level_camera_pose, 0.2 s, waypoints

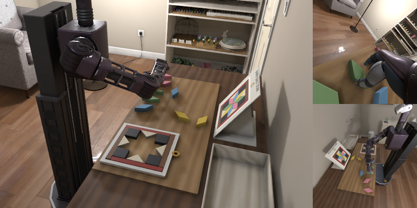R 19 772 1385, 0 100 0, -12 0 99, 31, tips 13 9 105, 12 69 105, 5 36 62, -8 34 56, -18 33 50. Base. Camera 824, 2 54 84, 100 -3 0
R505693596500600500488500599031t500500500i500500500m500500500r500500500l500500500 B500500500

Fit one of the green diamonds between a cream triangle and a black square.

R505696596500600500488500599030t500502500i500498500r500500499
